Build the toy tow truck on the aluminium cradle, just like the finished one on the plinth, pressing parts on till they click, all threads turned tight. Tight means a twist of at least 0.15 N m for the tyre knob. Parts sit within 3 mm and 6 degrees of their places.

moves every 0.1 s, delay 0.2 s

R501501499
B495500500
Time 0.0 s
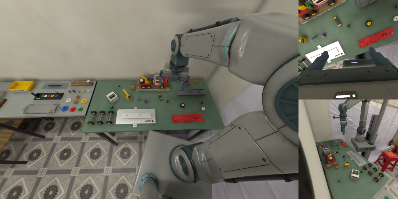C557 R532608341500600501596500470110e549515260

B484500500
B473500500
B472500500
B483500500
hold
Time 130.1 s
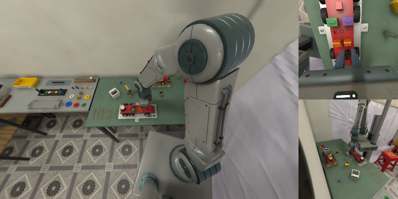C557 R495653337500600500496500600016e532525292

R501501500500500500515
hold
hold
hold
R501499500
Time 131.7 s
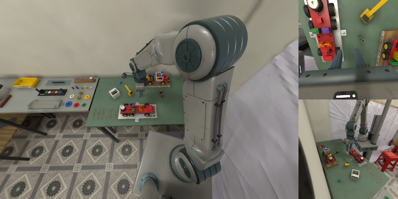C557 R489640357500600500496500600031e531528297

R498518508
R500511502
R501504500
hold
hold
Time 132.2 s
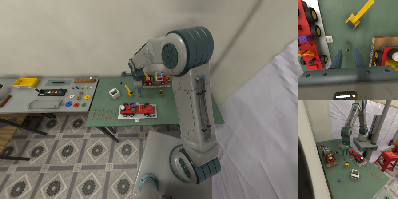C557 R486648367500600500496500600031e527535307

R501510500500501501500
R501520500
R502526500
R501525499
R501522499
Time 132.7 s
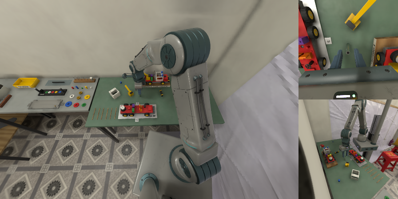C557 R486653367500600500497500600031e526537309

R501518499
R502512500
R501506499500500500469
R501503500
hold
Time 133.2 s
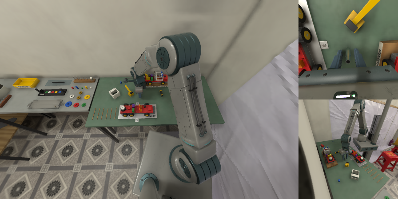C557 R486662367500600500497500600031e524541314

hold
R501499500
R501489499
R501476498
R501466489
R500463478
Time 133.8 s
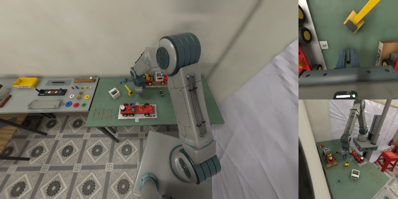C557 R486661367500600500497500600011e524541313

R498464462500501500500
R497467449
R496474442
R496480441
R496492449499501500500
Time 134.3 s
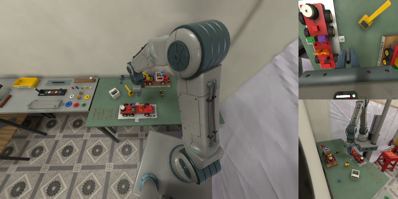C557 R485645356500600501498499600011e529528297

R498503461
R499514475
R500520486
R501522493
R501520498
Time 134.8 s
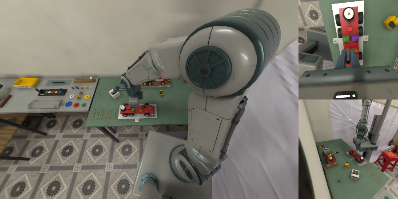C557 R482640330500600501499499600011e531522282

R501512500
hold
R501501500
hold
hold
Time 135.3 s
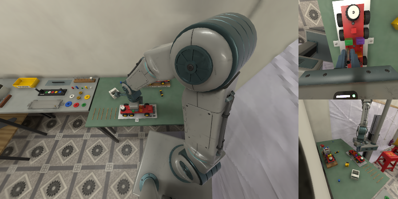C557 R482648328500600500499500600011e528524286

hold
R501502500
R501504500
R501506500
R501507499
R501509499
R501510500
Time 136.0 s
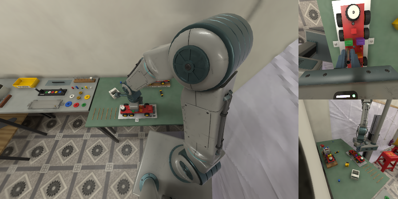C557 R482649329500600500499500600011e528524287

R501511500e485508508
R501510500e485508508
R501510500
hold
hold
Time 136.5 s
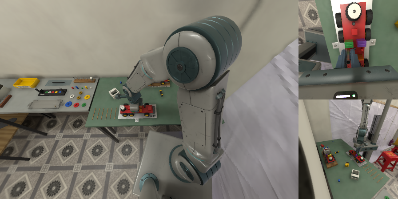C557 R482652329500600501499499600011e525525289

R501506500
R501502500
R501499500
R501498500
R501497500
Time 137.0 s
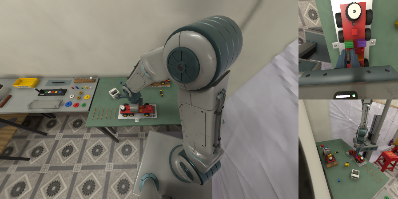C557 R482652328500600500499500600011e526525288

hold
hold
hold
R501501500
R501502500
R501502500
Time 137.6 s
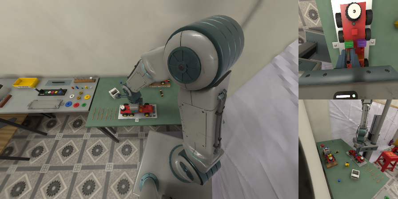C557 R482651328500600500499500600011e526525288

R501501499501500500515
hold
R501500500500500500500
hold
hold
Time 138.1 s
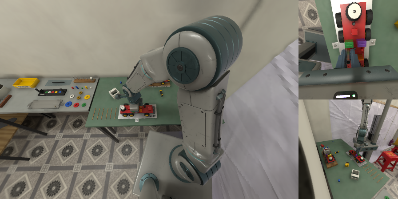C557 R482652328500600501499499600011e526525288

hold
R502499499
R502488499
R501475500
R502466501500501500500
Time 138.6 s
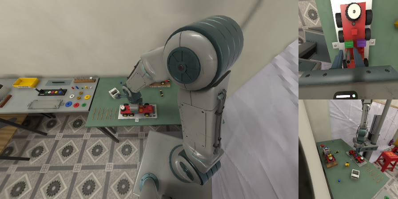C557 R482651328500600500499500600026e526525288

R504465503500502500500
R512472510500504500500
R521480519500506501500
R533488531499511501500
R541493540500516501500
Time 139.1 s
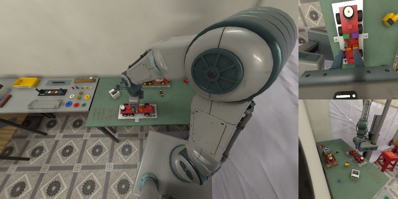C557 R484636330500600501502499600026e533520280

R546498544500520501500
R546501544500523501503
R546502545500525501500
R546502545501526501500
R546503545501527501500
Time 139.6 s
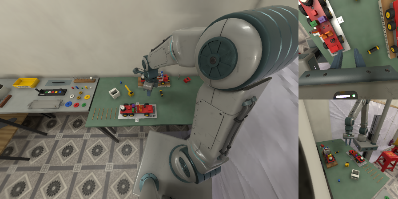C557 R506633352498600501535500594029e538521284

R546503545501528501500
R546503545502528501500
R546502545502528501500
R546502544502528501500e499518531
R546504545502527501500
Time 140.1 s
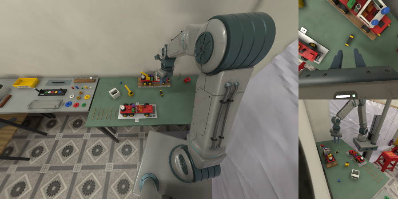C557 R530633375497600504575500566029e542526297

R546505545502526501500
R547507545501525500500
R546510544501523500500
R544514542502520500500
R539520537502516500500
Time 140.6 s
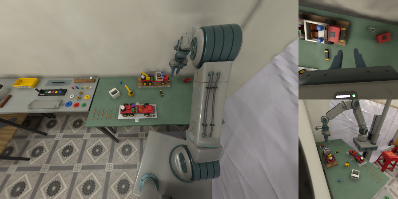C557 R553635398498600507597500524029e546536313

R531524529501512500500
R519524518501507500500
R510519508501504500500
R504511502
hold
